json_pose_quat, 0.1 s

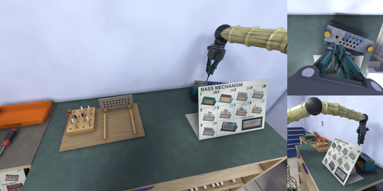R 876 -512 232, -3 2 -100, -19 -98 -1, 9. Base. Head -5 41. Camera 134 -9 694, 75 -7 -65, -9 -100 0
{"arm": {"position": [0.876, -0.512, 0.232], "rotation": [0.008, -0.995, 0.098, 0.014], "gripper": 0.009}, "base": [0.000, 0.000, 0.000], "head": [-0.091, 0.712]}

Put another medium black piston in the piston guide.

{"arm": {"position": [0.887, -0.558, 0.234], "rotation": [0.006, -0.994, 0.106, 0.013], "gripper": 0.008}}
